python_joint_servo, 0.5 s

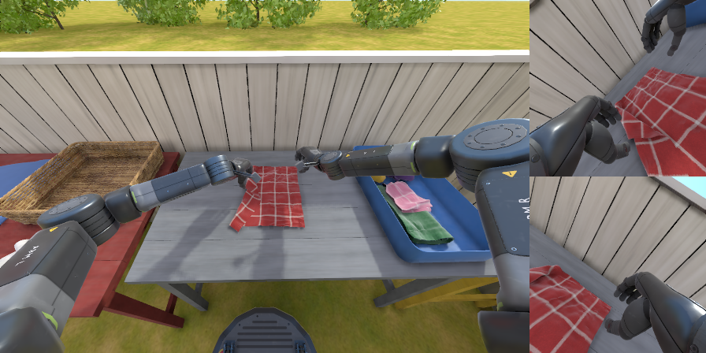R joints 102 29 -135 82 7 -24 123, 662 -150 882, 35 18 -92, 91 15 38, 42, tips 16 18 125, 21 75 125, 4 75 126, -13 76 121, -28 78 109. L joints 68 32 -78 94 32 -57 55, 584 74 869, 17 -5 -98, -94 28 -18, 42, tips 15 -18 124, 21 -75 125, 4 -75 126, -13 -76 121, -28 -77 109. Torso joints 291. Base. Head 0 43. Camera 97 0 1383, 70 0 -71, 0 -100 0
right.servo_j([1.773, 0.511, -2.352, 1.439, 0.114, -0.426, 2.155])
right.gripper.move(0.042)
right.move_thumb(0.016, 0.018, 0.125)
right.move_index(0.021, 0.075, 0.125)
right.move_middle(0.004, 0.075, 0.126)
right.move_ring(-0.013, 0.076, 0.121)
right.move_little(-0.028, 0.078, 0.109)
left.servo_j([1.181, 0.557, -1.365, 1.636, 0.563, -0.998, 0.955])
left.gripper.move(0.042)
left.move_thumb(0.015, -0.018, 0.124)
left.move_index(0.021, -0.075, 0.125)
left.move_middle(0.004, -0.075, 0.126)
left.move_ring(-0.013, -0.076, 0.121)
left.move_little(-0.028, -0.077, 0.109)
torso.move(0.291)
base.move(0.000, 0.000, 0.000)
head.move(0.000, 0.750)

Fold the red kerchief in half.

right.servo_j([1.784, 0.531, -2.340, 1.511, 0.166, -0.490, 2.090])
left.servo_j([1.186, 0.565, -1.377, 1.635, 0.600, -0.937, 0.886])
left.move_thumb(0.015, -0.018, 0.125)
left.move_ring(-0.012, -0.075, 0.121)
